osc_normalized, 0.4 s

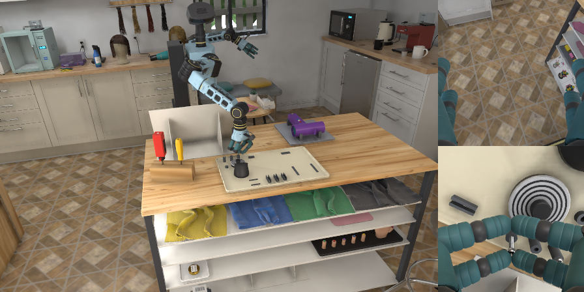R 121 -653 46, 0 0 -100, -87 -49 0, 0, tips 19 -7 108, 19 7 108, -19 8 108, -19 -8 108. L 463 276 316, 75 -25 -61, -32 -95 0, 112, tips 19 66 131, 19 -66 131, -19 -66 131, -19 66 131. Base. Camera -185 -1964 793, 14 88 -46, 98 -18 -6

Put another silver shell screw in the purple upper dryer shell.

[0.001, 0.004, 0.069, 0.000, 0.000, 0.000, 1.00, 0.000, 0.000, 0.000, 0.000, 0.000, 0.000, 0.000, 0.000, 0.000, 0.000, 0.000, 0.000, 0.000, 0.000, 0.000, 0.000, 0.000, 0.000, -1.00, 0.000, 0.000, 0.000, 0.000, 0.000, 0.000, 0.000, 0.000, 0.000, 0.000, 0.000, 0.000, 0.000, 0.000, 0.000]
